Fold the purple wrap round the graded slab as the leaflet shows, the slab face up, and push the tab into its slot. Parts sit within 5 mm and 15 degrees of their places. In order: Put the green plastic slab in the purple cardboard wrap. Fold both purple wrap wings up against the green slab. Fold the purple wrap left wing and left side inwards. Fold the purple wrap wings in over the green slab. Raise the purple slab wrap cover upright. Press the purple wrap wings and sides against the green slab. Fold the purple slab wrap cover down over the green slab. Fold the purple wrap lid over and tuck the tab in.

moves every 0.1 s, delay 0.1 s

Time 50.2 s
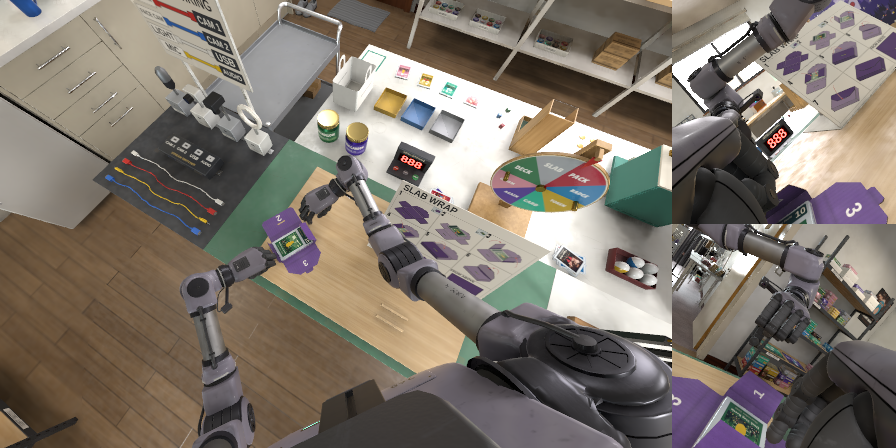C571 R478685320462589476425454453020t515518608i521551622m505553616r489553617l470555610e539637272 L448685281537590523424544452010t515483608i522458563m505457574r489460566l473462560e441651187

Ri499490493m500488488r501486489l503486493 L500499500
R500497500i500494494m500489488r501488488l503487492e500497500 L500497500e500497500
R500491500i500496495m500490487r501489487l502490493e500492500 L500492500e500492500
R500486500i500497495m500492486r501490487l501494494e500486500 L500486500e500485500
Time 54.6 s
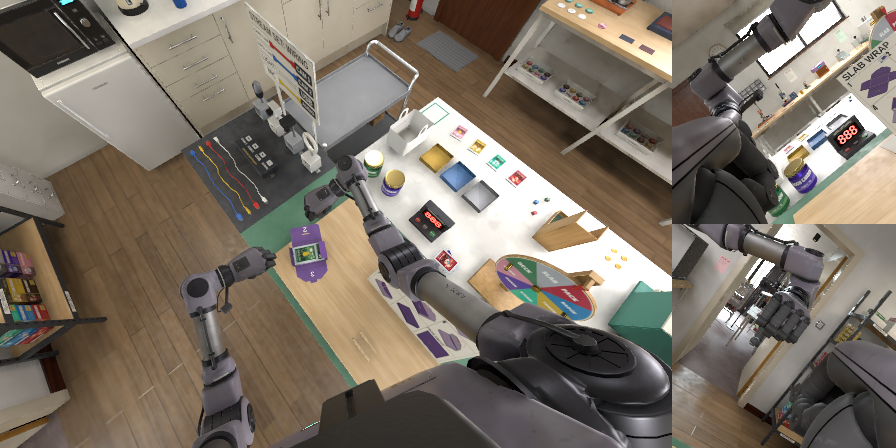C571 R475686319462589475426454451009t515518608i522542564m505540564r489538559l473536554e537638273 L446686280537590524425544450010t515483608i522458563m505457574r489460566l473462560e441651186

B515454574
B516452579
B516451580
B516451580
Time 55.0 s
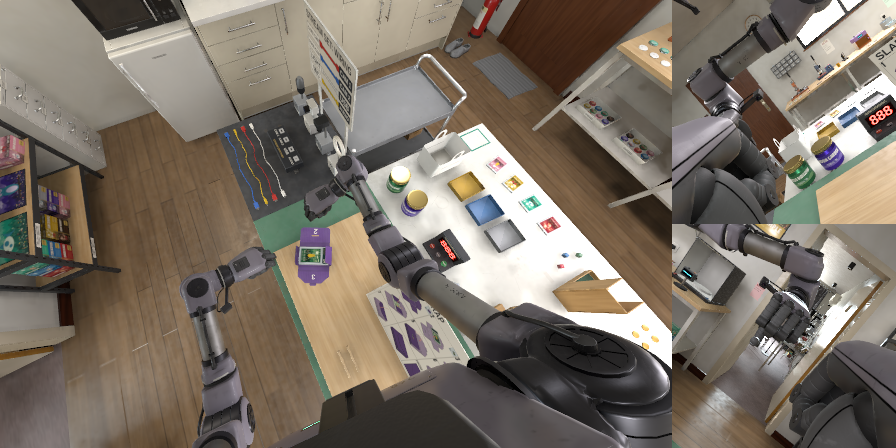C571 R478686319462589475426455451009t515518608i522542564m505540564r489538559l473536554e540638273 L448685280537590524425544450010t515483608i522458563m505457574r489460566l473462560e444651185

B517450581
B518449582
B518447585
B518447586
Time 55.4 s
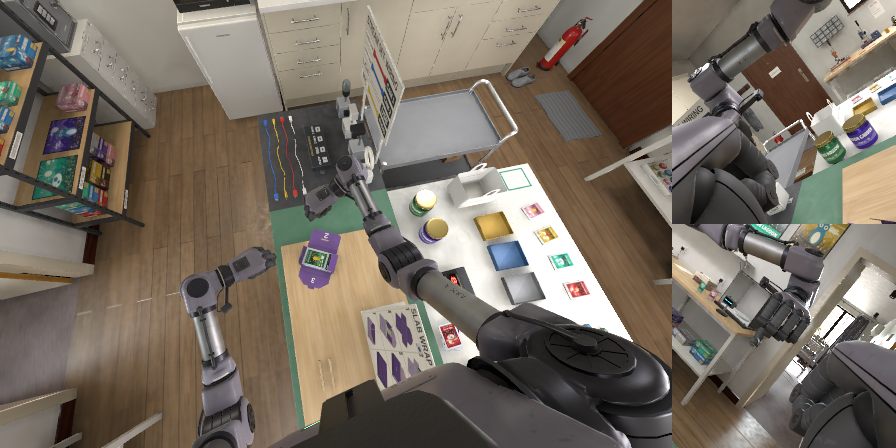C571 R478686322463589474427454450009t515518608i522542564m505540564r489538559l473536554e541638277 L450685282536590525426544449010t515483608i522458563m505457574r489460566l473462560e447651188

B518448585
B517449583
B517449584
B517449583
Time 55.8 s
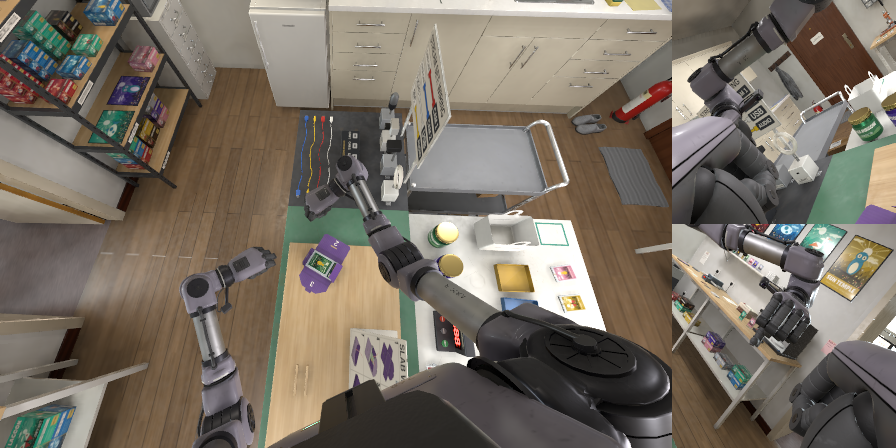C570 R478683318463589474426454450009t515518608i522542564m505540564r489538559l473536554e540635273 L449683279536590525426544449010t515483608i522458563m505457574r489460566l473462560e446649184

B517450580
B516452577
L500500500 B516452577
B515455572
